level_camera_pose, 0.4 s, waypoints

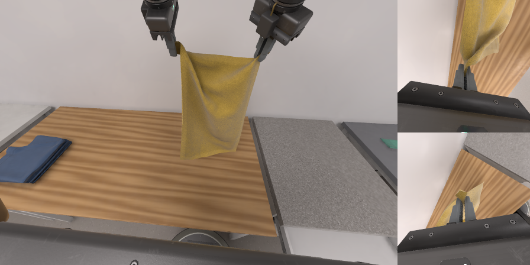R 177 133 419, 5 91 42, 62 30 -72, 7. L -76 130 447, 4 91 42, -10 42 -90, 3. Base. Head 5 48. Camera 828, 0 74 67, 100 0 0
R544533355505591542562530428007 L481532362504591542490542410003 B500500500 E500500

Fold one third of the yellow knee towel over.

R544533355505591542563530428008 L480532362505590542490543410000 E501500
